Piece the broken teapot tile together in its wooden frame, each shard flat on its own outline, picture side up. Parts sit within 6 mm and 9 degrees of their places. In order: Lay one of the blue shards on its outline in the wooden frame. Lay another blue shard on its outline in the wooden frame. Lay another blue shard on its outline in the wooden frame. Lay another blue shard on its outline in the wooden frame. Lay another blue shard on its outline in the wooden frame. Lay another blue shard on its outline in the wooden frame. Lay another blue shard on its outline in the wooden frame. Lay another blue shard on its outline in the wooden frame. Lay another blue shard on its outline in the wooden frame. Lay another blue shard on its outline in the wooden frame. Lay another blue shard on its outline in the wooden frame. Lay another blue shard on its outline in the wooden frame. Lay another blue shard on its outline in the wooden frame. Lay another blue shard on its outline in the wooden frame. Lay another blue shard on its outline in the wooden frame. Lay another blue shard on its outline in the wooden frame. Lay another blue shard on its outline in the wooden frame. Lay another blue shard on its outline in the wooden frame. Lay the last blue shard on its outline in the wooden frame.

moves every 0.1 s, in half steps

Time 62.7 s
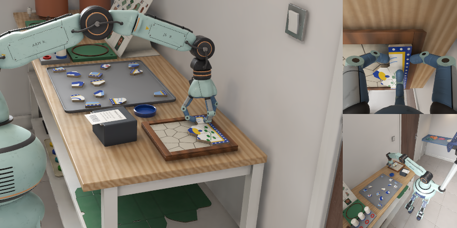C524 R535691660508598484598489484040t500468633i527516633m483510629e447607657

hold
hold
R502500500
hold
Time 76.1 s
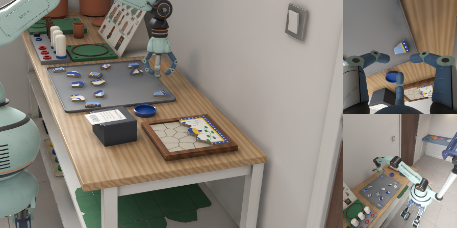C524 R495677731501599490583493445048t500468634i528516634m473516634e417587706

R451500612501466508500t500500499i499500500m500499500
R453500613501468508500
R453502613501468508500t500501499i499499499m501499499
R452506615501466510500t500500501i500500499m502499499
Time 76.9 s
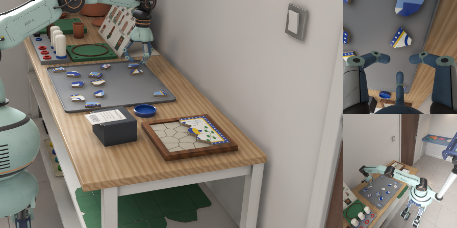C524 R474683778494599489599504491044t500469633i526515633m475515633e413606728

R479552552503484504500t500499500
R488540531502492502500t500500499
R494526517500496500500t500502499i501500500m499500500
R499512508
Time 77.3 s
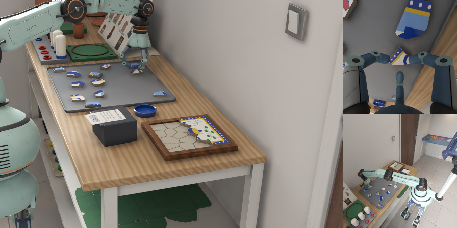C524 R472691784494599489600506497044t500469632i525514633m475515633e413616732

hold
hold
hold
R496510499502498500500
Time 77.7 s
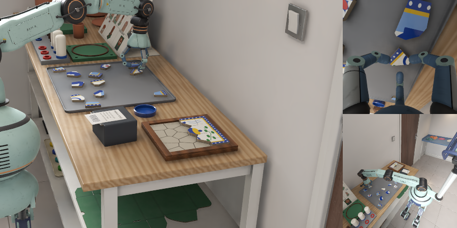C524 R472691784494599489600506497044t500470632i526515633m474515633e413617732

R494518499502496500500
R496518499
R500514500
R500510500
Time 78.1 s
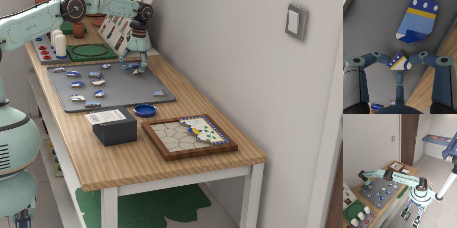C524 R471695784494599490600506499044t500470632i526515633m474515633e412616732

R500506500
R500504500
hold
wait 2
Rt500509500i495498500m504497500
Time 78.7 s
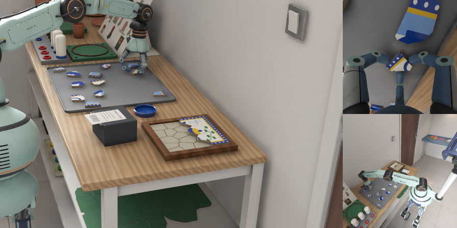C524 R471696784494599490600506499044t500470632i526515633m474515633e412616732

hold
Rt500505500m504498500
Rt500498500i498499500m501500500
Rt500500499i497498498m504498498
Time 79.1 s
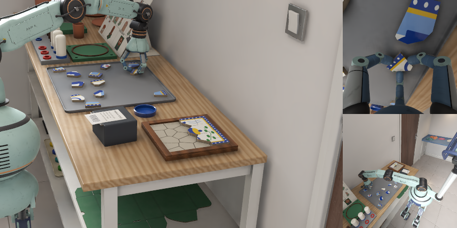C524 R471695784494599490600506499036t500476633i522513633m477513633e412616732

Rt500502498i495497497m506497497
R500498500i495497497
R500494500t500503498
R500490500
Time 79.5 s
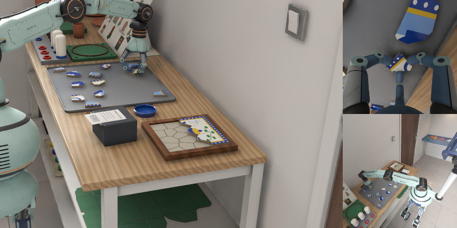C524 R471695784494599490600506499035t500475632i522512632m477513633e412616732

R498484500
R501480494500498500500t500503499m506496497
R506478487500494500500
R512478467502488500500
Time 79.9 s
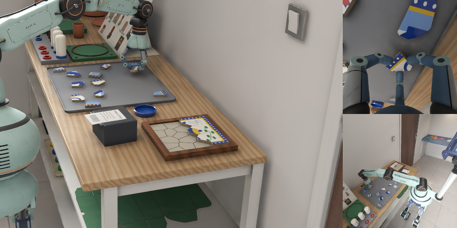C524 R472691783494599490600506501035t500475632i522512632m477513633e412613731

R520476444502480500500
R527478421502470500500
R536486400504462501500
R541492386504458501500
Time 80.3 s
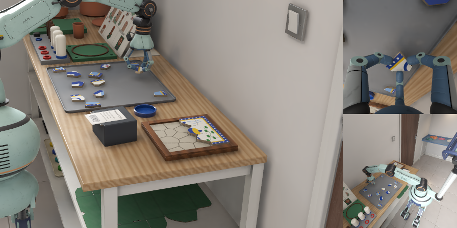C524 R478687766496600491597506522035t500475632i522512632m477513633e412599724

R544496383502456500500
R542498383502456500500
R542500385502456500500
R542500383502456498500
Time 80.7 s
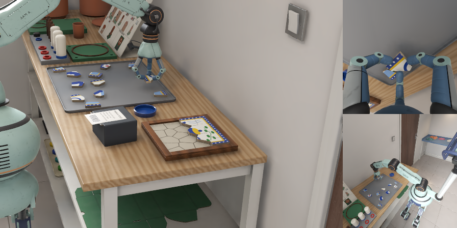C524 R486686744498600493587505549035t500475632i522512632m477513633e415589712

R542500383500456498500
R542500383500456498500
R544500383500454498500
R544500383500454498500
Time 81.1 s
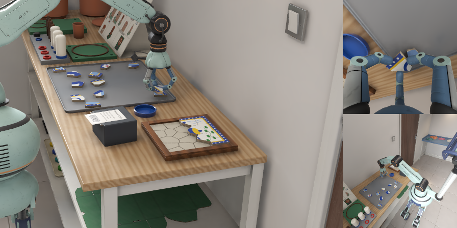C524 R497687714502600495562503578035t500475632i522512632m477513633e419585700

R542500385500456498500
R542500383498456498500
R542500385498456498500
R542500385498456498500
